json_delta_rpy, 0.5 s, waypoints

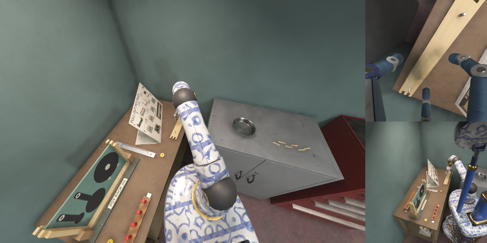R 648 -7 107, 0 -1 -100, 50 86 -1, 93, tips 0 -55 146, 47 27 147, -47 27 147. Base. Camera 14 134 834, 61 -14 -78, -22 -97 0

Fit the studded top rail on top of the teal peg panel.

{"arm": {"position": {"x": 25.9, "y": 24.7, "z": -52.2}, "rotation": {"roll": 0.7, "pitch": 0.3, "yaw": -0.4}, "thumb": {"thumb_x": 0.0, "thumb_y": -0.7, "thumb_z": 0.0}, "index": {"index_x": 0.3, "index_y": 0.2, "index_z": 0.0}, "middle": {"middle_x": -0.2, "middle_y": 0.2, "middle_z": 0.0}}, "base": {"forward": 0.2, "left": -0.1, "turn_left": 0.0}}
